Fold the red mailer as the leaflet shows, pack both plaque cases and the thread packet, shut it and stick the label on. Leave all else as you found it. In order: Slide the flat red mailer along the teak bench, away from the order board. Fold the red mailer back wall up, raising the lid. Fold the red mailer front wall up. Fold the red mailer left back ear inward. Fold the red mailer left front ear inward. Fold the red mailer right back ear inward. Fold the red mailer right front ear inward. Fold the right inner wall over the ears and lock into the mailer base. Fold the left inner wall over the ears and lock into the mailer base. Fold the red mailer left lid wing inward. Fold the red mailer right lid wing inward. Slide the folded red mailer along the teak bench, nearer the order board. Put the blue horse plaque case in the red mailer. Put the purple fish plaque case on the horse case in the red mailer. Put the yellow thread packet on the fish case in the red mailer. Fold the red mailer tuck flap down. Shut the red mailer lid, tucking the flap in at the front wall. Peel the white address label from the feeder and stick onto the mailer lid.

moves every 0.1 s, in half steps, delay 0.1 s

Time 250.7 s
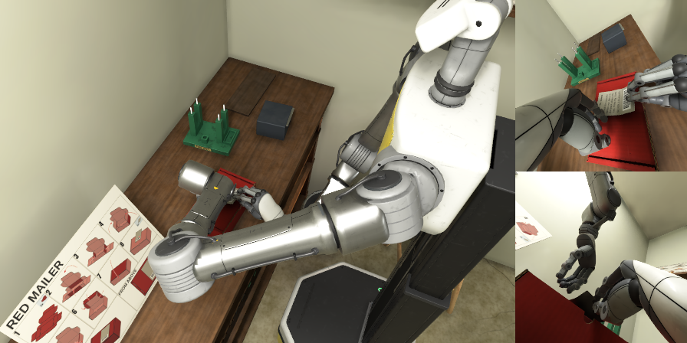C552 R490775442426531560476405519000t518544633i526555635m506554634r489546560e585748467 L467771436501598482506481402018t516463634i527423638m506433637r489435631e470681340

Rt491524489i496490495m500489494 L515520573500502500500i499508499
Rt491525489i495491496 L510528541
Rt491524489m499490494 L505530513
Rt491524489i496489495m499491495 L502530499
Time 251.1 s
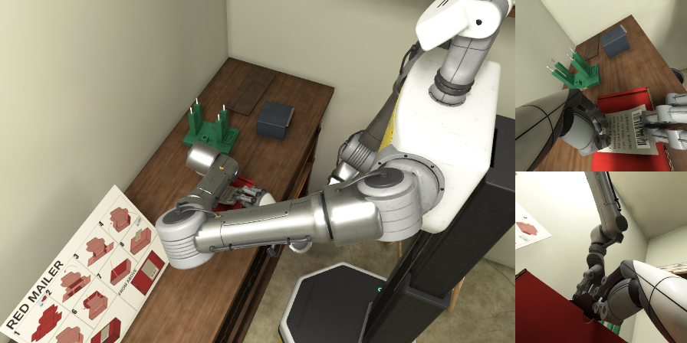C552 R490775443426531560476405519000t518544633i527554634m507555635r489546560e585748467 L470774450501598480504480402011t516463634i525435636m506436635r489435631e470684355

Rt491524489i497486493 L501524497
Rt491524489 L502522493
Rt491524489i496488494 L501520491498500501500i500496501
Rt491524489i495491496 Li500493502m500496502
